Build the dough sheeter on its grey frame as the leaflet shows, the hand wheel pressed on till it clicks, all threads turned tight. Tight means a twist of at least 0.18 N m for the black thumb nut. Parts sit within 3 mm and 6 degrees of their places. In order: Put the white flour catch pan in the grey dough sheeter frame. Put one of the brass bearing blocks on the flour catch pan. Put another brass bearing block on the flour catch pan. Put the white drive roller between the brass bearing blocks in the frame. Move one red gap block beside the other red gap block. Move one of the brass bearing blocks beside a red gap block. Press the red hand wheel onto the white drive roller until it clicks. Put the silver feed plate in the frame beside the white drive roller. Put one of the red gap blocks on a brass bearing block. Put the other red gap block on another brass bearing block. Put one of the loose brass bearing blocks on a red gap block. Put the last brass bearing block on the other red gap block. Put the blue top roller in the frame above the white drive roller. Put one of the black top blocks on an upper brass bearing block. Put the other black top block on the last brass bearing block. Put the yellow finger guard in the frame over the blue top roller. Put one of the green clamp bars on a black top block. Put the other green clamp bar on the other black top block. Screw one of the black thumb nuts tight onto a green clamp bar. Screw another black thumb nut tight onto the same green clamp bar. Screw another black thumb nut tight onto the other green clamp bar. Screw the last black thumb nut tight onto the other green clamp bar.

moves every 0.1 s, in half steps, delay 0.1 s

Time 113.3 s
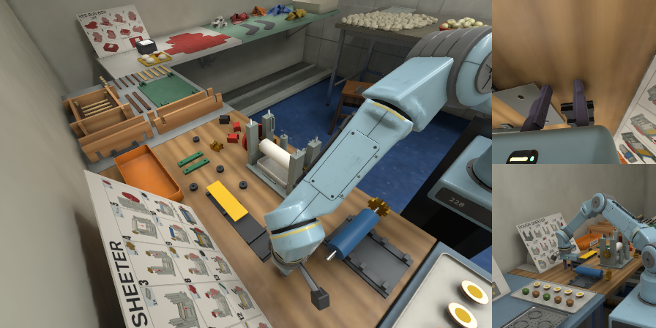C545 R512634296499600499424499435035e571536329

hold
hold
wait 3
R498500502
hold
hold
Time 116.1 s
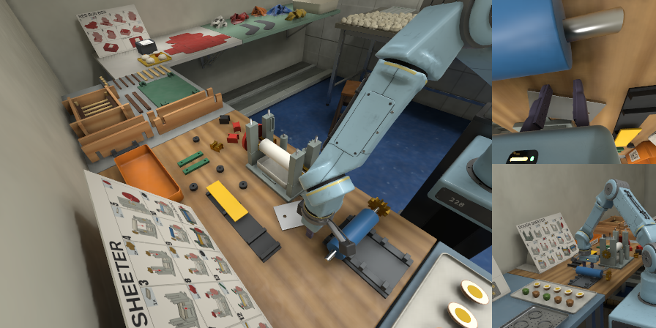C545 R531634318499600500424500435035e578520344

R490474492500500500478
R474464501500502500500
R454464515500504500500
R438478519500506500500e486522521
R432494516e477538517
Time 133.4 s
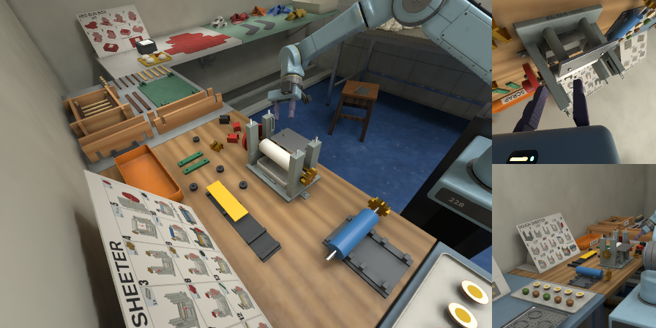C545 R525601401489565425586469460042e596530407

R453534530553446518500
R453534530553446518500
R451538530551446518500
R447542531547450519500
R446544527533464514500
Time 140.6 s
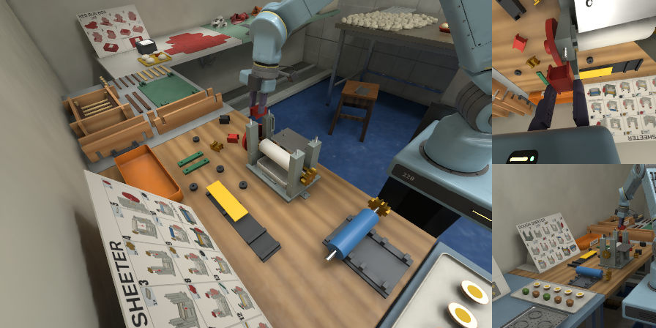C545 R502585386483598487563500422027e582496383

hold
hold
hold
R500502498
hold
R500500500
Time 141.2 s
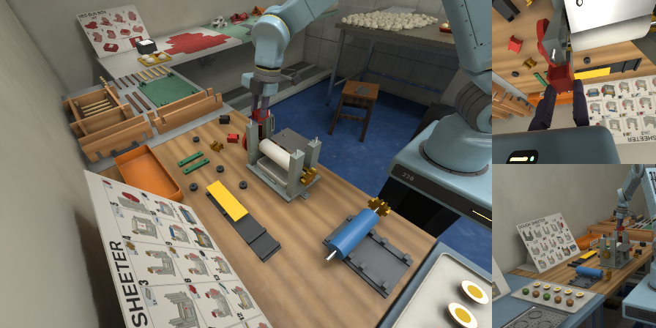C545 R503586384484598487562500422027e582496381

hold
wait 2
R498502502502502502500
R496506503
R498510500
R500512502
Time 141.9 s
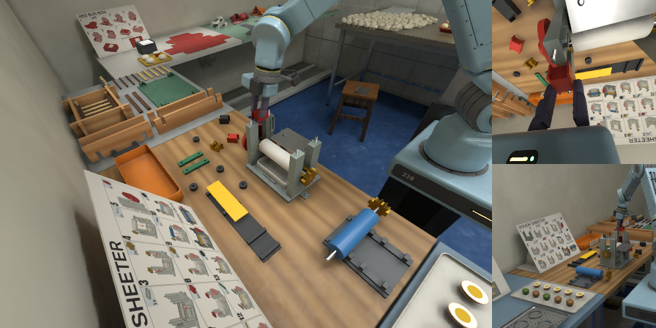C545 R503587385483598488562501421027e582496381

R500520500
R500532500
R500542500
R500542502
R498534502
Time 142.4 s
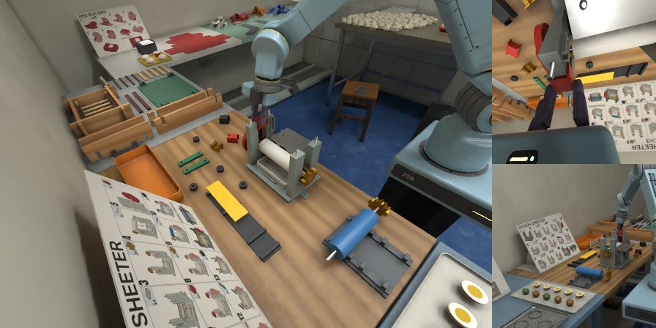C545 R503594385483598488562501421027e579498381

R498526502500502500529
R498512502
R498504502
hold
hold
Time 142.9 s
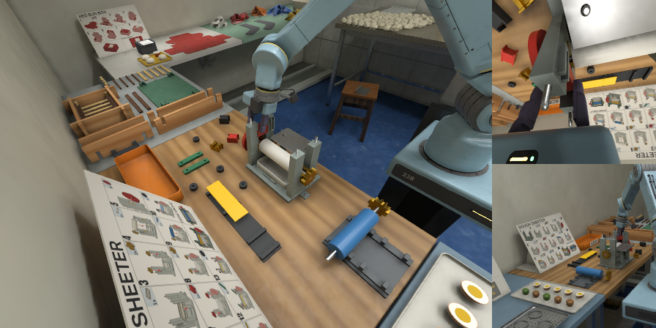C545 R503600385483598488561501421054e577501382

hold
R498502502
R498512502
R499524504
R499530504
R499526504
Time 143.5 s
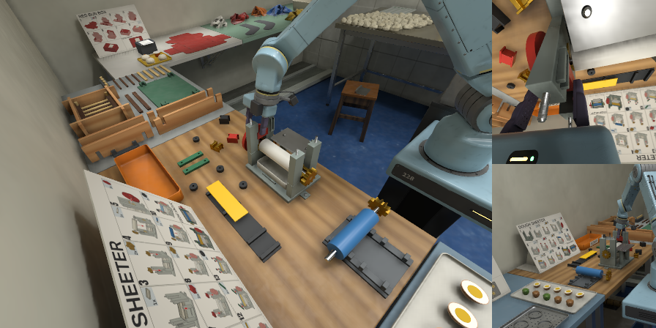C545 R503602385483598488561501421056e576502382

R499516504
hold
hold
R500492500
R502482498
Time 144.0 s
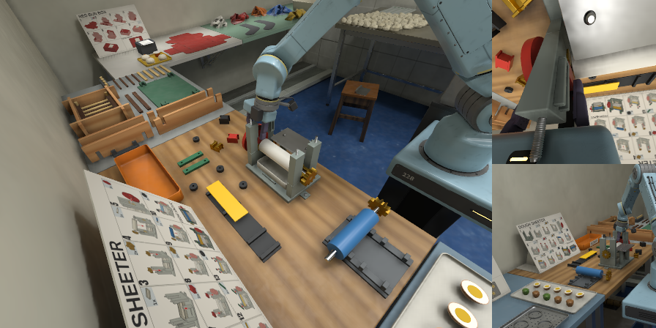C545 R503606385483598488561501421056e574503383

R502460498
R502442500
R502434500
R500430500
R495428503
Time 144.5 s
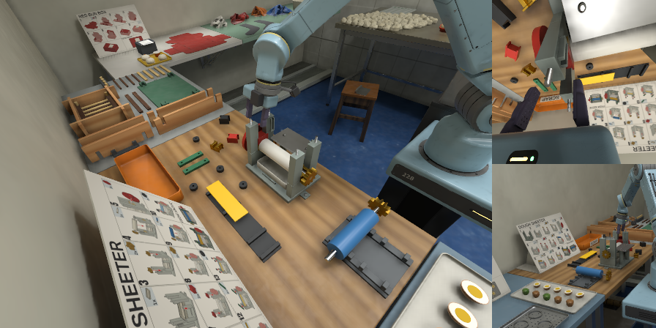C545 R503592385483598488561501421056e579498381

R488436513500504500500
R468478535500516500500
R452522555500530500486
R447552560500540500500
R450560557500546500500
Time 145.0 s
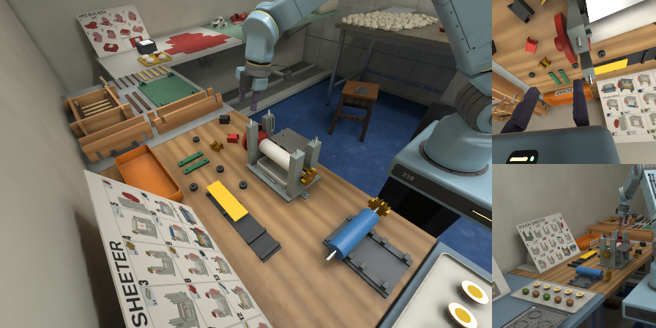C545 R495586393481598491548501412053e579499382

R454564554500548500500
R455568552500548500500
R457570549500546502500
R458570545500544502500
R460574545500544502500
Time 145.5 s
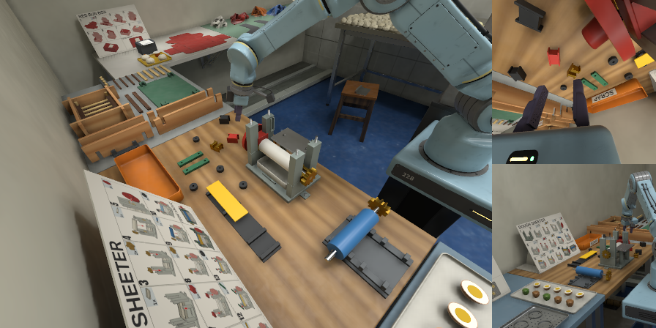C545 R483604408479598499505501400042e564514384

R465576540500538502500
R473568528500526500500
R483550516500512500500
R493526507
R499510504
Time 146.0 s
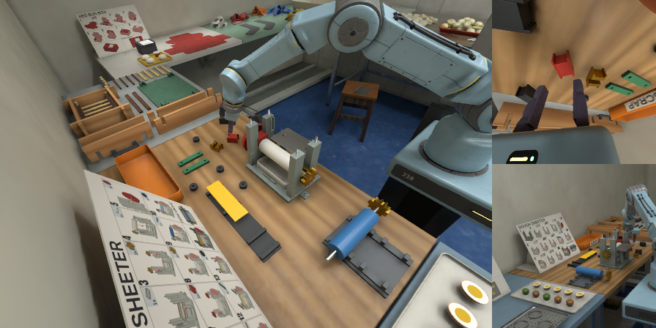C545 R476622415479598504480500402042e554531386

hold
hold
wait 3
R498510498
R497522496
R495532497500498500500
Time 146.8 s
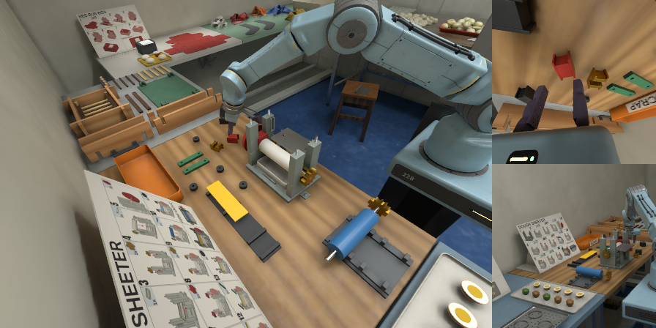C545 R476623416479598505481500402042e553533386

R494530499
R495526503
R497518505
hold
R500502500
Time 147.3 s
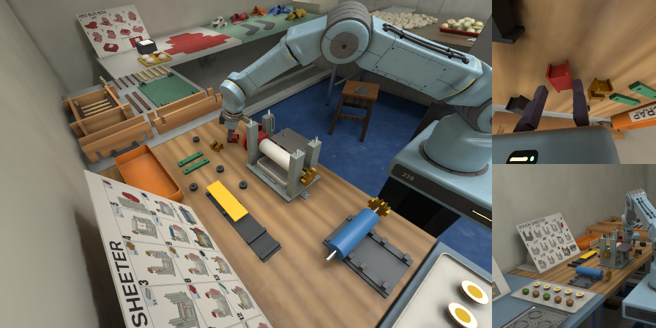C545 R475630416479598504482500402042e551538387

R500500500500500500460
R500500500500500500460
R500500500500500500460
hold
hold
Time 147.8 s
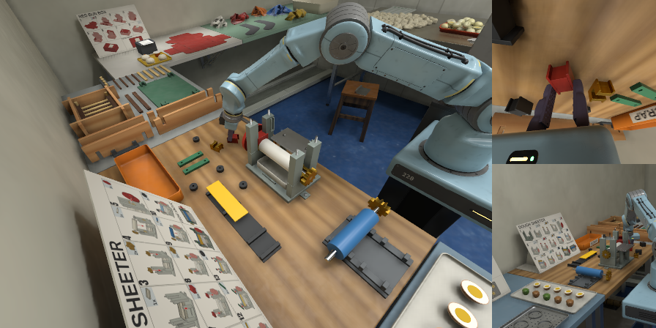C545 R475630416479598504482500402028e551538387

hold
R500496500
R502476500
R504454497
R508430490502494500500
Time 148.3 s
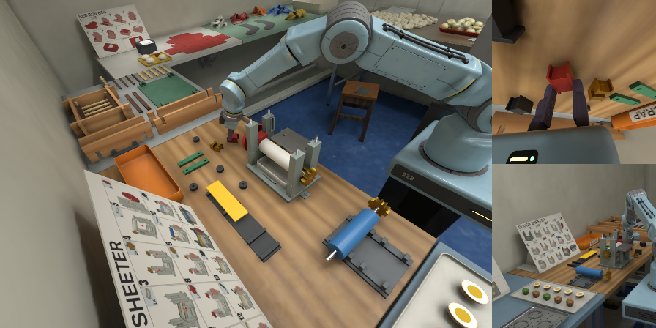C545 R475628416479598504482500402027e551537387

R516414480502486500500
R527410470500480500500
R531412463498478498500
R536416456500478498500
R539422451500478500500
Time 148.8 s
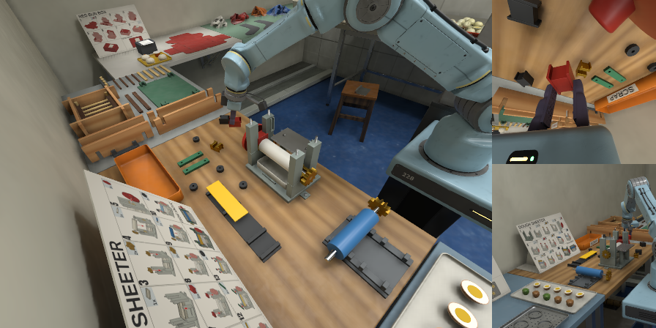C545 R480606409478598502495501400027e560519383

R545424448500476500500
R546428446500476498500
R549432441500476498500
R553436438500476498500
R554444436500478500500
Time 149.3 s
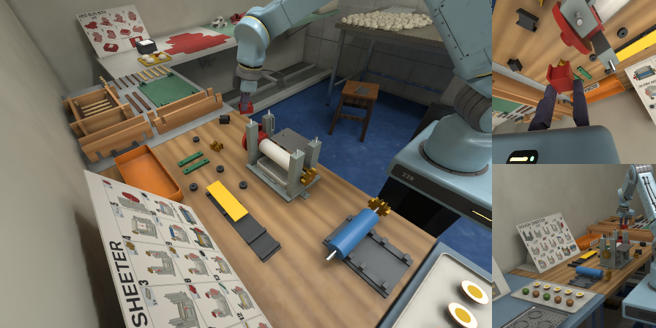C545 R492585395479598497517501401027e576501377

R556452432500478500500
R560460431500476498500
R563466426500476498500
R564478424500478500500
R566490423500478500500
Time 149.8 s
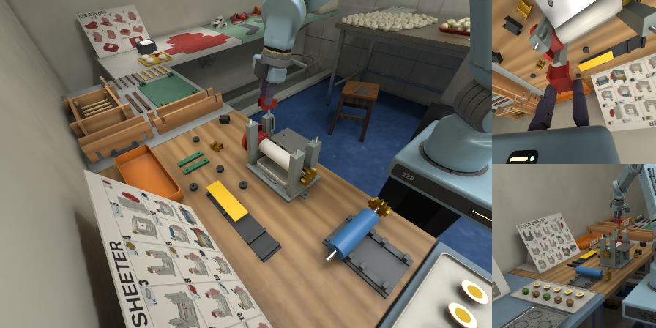C545 R508572376480598493538501408027e593488371

R565506426500476498500
R563520426500476498500
R556540434500480500500
R550556443500482500500
R533558463500488500500
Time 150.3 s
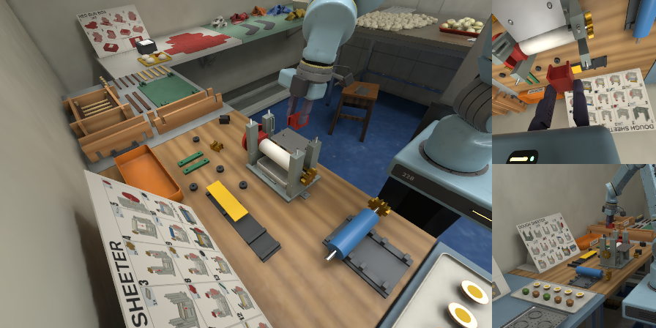C545 R525576355482598489557501418027e604482366

R515550483
R505528495498498498500
hold
R500500502500500500500
R500500500
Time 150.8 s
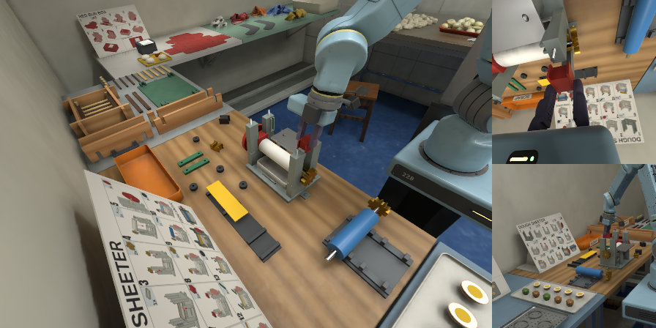C545 R530586350483598487562500421027e601484365

hold
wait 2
R500504500
R498508500
R498510500
R500514502
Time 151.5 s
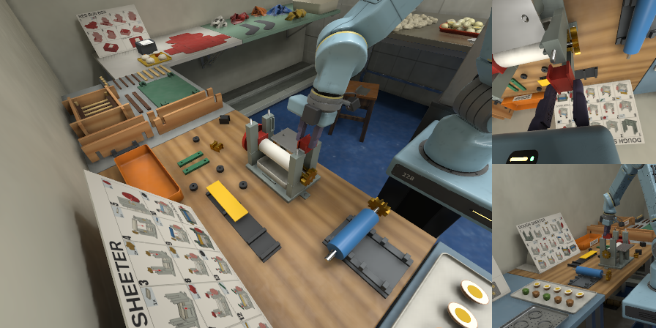C545 R530587350483598487562500421027e601484365

R500524502
R500536500
R500544498
R500548500
R500550500
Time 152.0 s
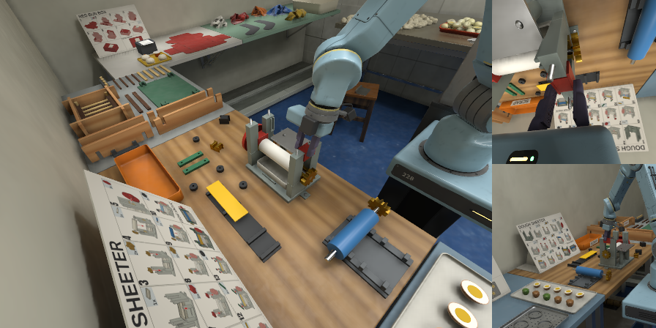C545 R530595350483598487562500421027e596486365

R500546500
R500536500
R500526500
hold
R500502500
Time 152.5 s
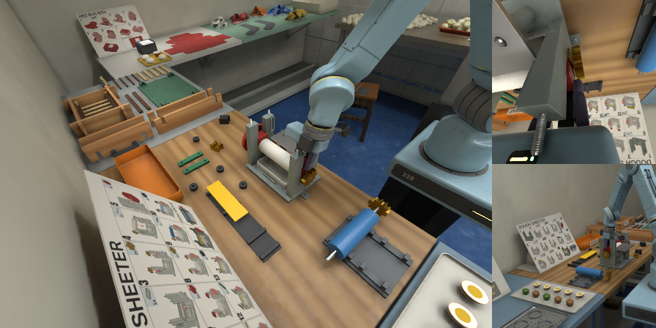C545 R530606350483598487562500421027e588491365

hold
hold
R500500500500500500511
hold
hold
hold
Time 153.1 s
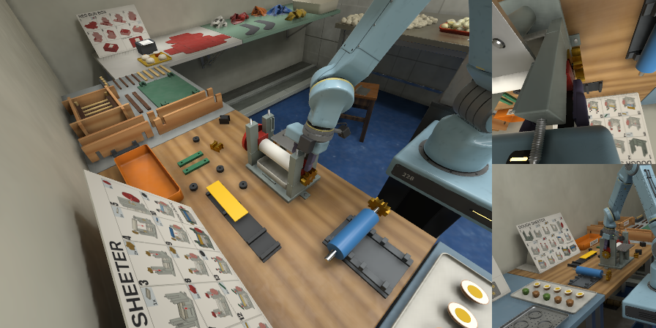C545 R530606350483598487562500421038e588491365

R500492500
R502480498
R502460498
R500440500
R500426500
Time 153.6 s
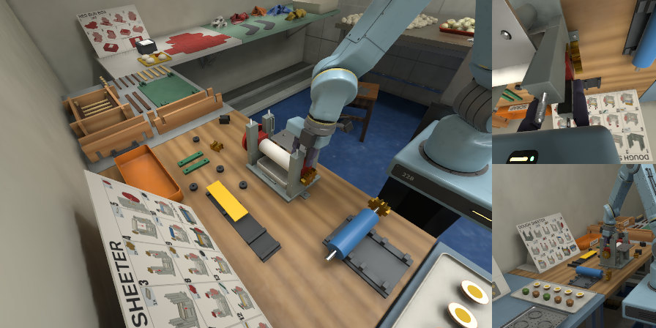C545 R530600349483598487562501421038e591489365

R500424498
R493424506500496500500
R479422518502490502500
R462428536508478500500
R444442554512460500500
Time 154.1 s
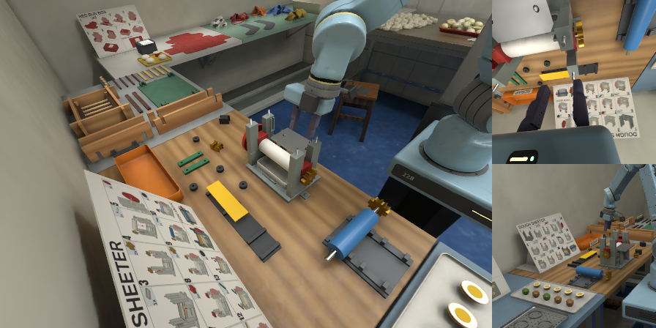C545 R527578352483598488566502425038e603483366

R430458567516446499500
R423476575516442501500
R421496573516440501504
R421514575518442500500
R421532573518440500500
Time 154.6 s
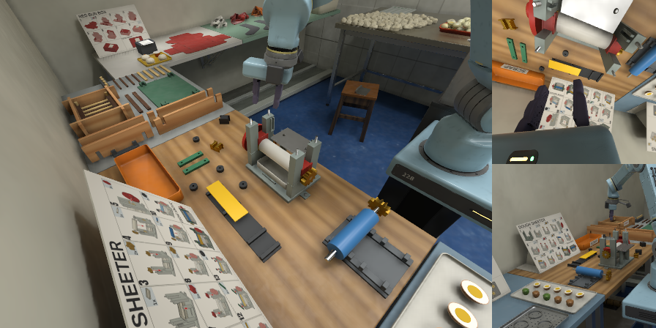C545 R507571371487599496594511469042e592488373

R428546568516442501500
R433558564517442503500
R437568560517442503500
R440576555516442501500
R443580552516442501500
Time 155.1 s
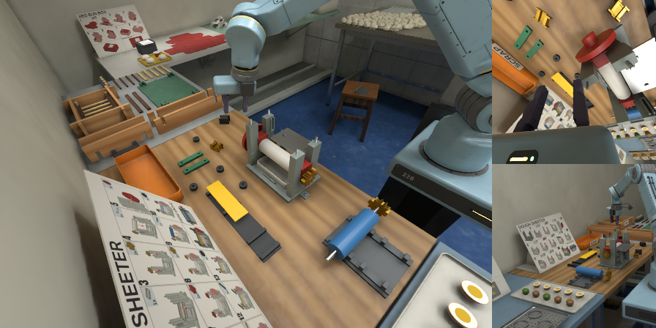C545 R489586390487599506596512525042e574504382

R445586552519440502500
R448588547517440503500
R451588540517444503500
R453592540517446503500
R460584533513458502500
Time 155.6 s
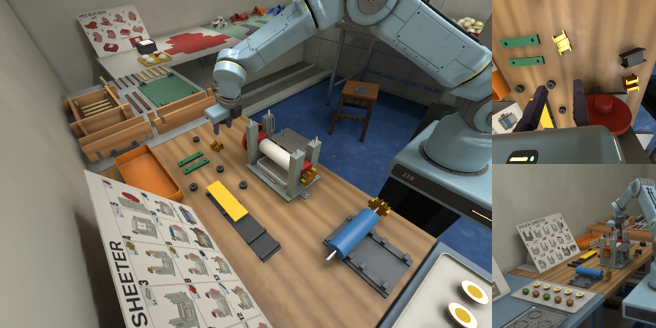C545 R473612405480597514564502577042e557527392

R472568522506478501500
R484544511502490502500
R493520506
hold
hold
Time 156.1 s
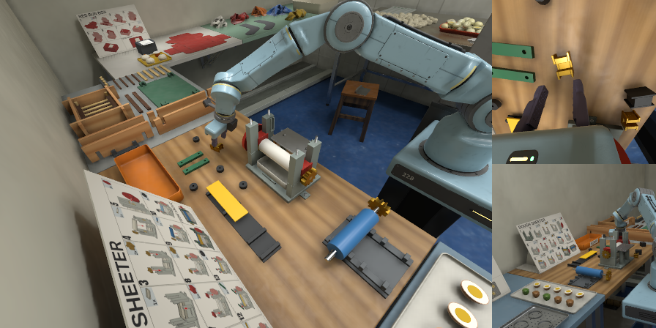C545 R469622408478596515555500583042e553536395

hold
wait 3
R498512502500502500500
R495524503
R493532504498502500500
R493530504
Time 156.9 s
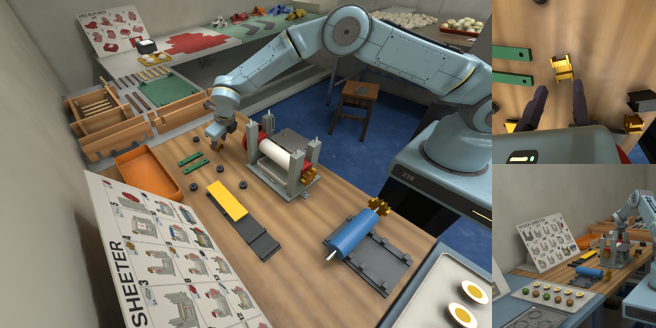C545 R468626409478596515556500583042e553538395

R495526503
R494520501500500500460
R496510501500500500460
R500504500502500500460
hold
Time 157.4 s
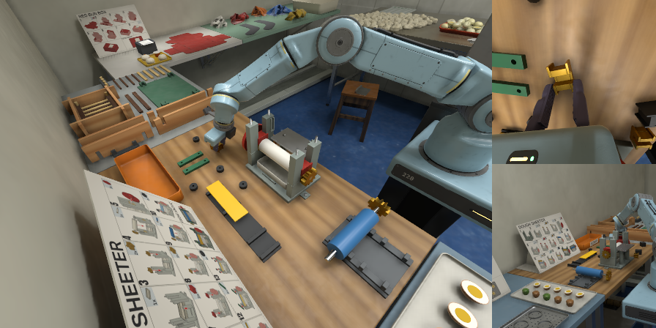C545 R467631409478596514557501582028e551544395

R500500500500500500500
hold
R500496500
R500478498500502500500
R500454498500506500500
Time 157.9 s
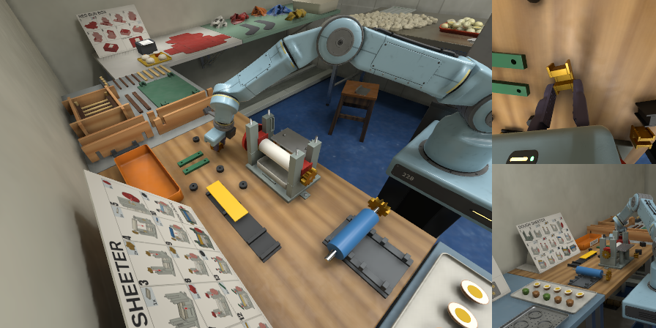C545 R467630409478596515557500582027e551543395

R507430496500524500500
R513418493500546500500
R520420488500560500500
R525428485500570500500
R531436480500572500500
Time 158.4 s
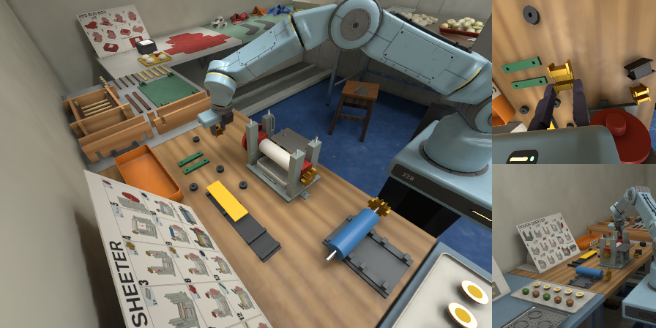C545 R470611407485597521583501556027e554533389

R534436477502572500500
R540440474502572500500
R543444471500572500500
R546448466500572498500
R548454466500570498500
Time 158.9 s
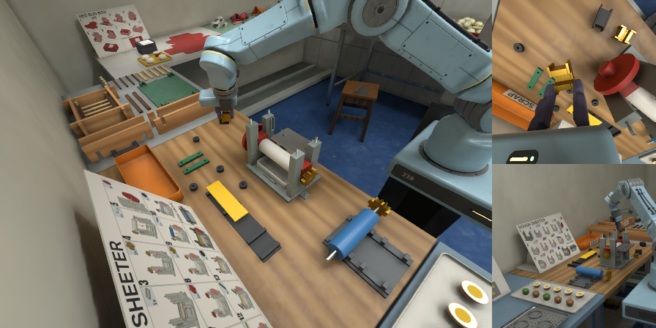C545 R481595400501597526600502491027e558522377

R552456463500574500500
R555460460500572500500
R558468456500568498500
R562478453500564498500
R551498461502540498500
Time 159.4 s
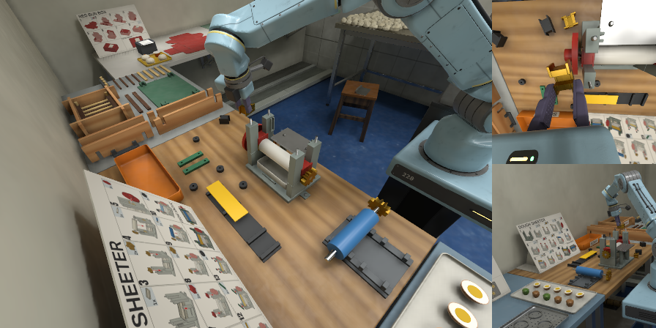C545 R495584389517597518572501431027e564513369

R537516472502518498500
R520516486
R505504497500502500500
hold
hold
